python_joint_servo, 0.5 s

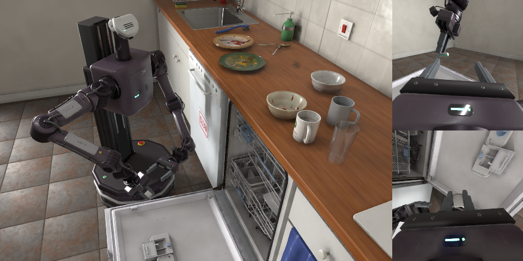R joints 61 94 -96 118 -31 0 -55, 386 -338 259, 34 34 -88, -25 -86 -43, 24. L joints 19 7 -52 65 -51 29 -5, 337 -211 257, -13 -99 5, -99 13 -5, 86. Torso joints 395. Camera 1044 -1098 1352, -38 71 -59, 88 47 0
right.servo_j([1.069, 1.649, -1.682, 2.051, -0.547, -0.003, -0.956])
right.gripper.move(0.024)
left.servo_j([0.325, 0.116, -0.914, 1.138, -0.889, 0.504, -0.079])
left.gripper.move(0.086)
torso.move(0.395)

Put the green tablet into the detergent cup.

right.servo_j([1.045, 1.313, -1.778, 1.755, -0.499, -0.332, -0.716])
right.gripper.move(0.000)
left.servo_j([0.266, 0.267, -0.951, 1.453, -0.830, 0.259, -0.171])
left.gripper.move(0.110)
torso.move(0.396)
